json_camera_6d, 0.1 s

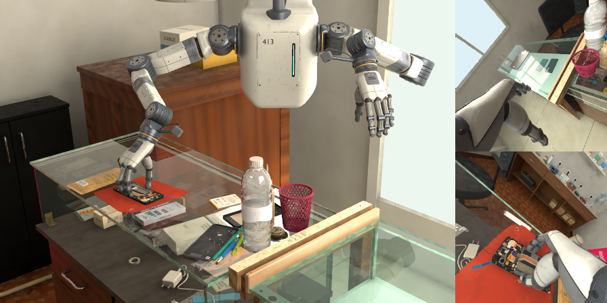R -256 105 1696, 2 94 35, -71 26 -65, 52, tips 14 13 124, 24 78 125, 7 81 125, -10 43 56, -22 42 51. L 364 -70 1562, 3 93 37, -17 -36 92, 96, tips 15 12 123, 21 -106 124, 4 -106 125, -13 -107 122, -28 -104 102. Camera 738, -3 -93 -37
{"right": {"position": [-0.256, 0.105, 1.696], "rotation": [0.703, 0.230, -0.673, -0.710, 0.259, -0.654], "gripper": 0.052, "thumb": [0.014, 0.013, 0.124], "index": [0.024, 0.078, 0.125], "middle": [0.007, 0.081, 0.125], "ring": [-0.010, 0.043, 0.056], "little": [-0.022, 0.042, 0.051]}, "left": {"position": [0.364, -0.070, 1.562], "rotation": [-0.985, 0.088, -0.147, -0.169, -0.363, 0.916], "gripper": 0.096, "thumb": [0.015, 0.012, 0.123], "index": [0.021, -0.106, 0.124], "middle": [0.004, -0.106, 0.125], "ring": [-0.013, -0.107, 0.122], "little": [-0.028, -0.104, 0.102]}}

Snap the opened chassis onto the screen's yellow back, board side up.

{"right": {"position": [-0.256, 0.104, 1.696], "rotation": [0.703, 0.233, -0.672, -0.711, 0.258, -0.654], "gripper": 0.037, "thumb": [0.016, 0.020, 0.123], "index": [0.024, 0.073, 0.125], "middle": [0.006, 0.076, 0.124], "ring": [-0.011, 0.043, 0.055], "little": [-0.021, 0.041, 0.052]}, "left": {"position": [0.364, -0.070, 1.562], "rotation": [-0.985, 0.088, -0.145, -0.168, -0.364, 0.916], "gripper": 0.096, "thumb": [0.015, 0.012, 0.123], "index": [0.021, -0.106, 0.124], "middle": [0.004, -0.106, 0.125], "ring": [-0.013, -0.107, 0.122], "little": [-0.028, -0.104, 0.102]}}
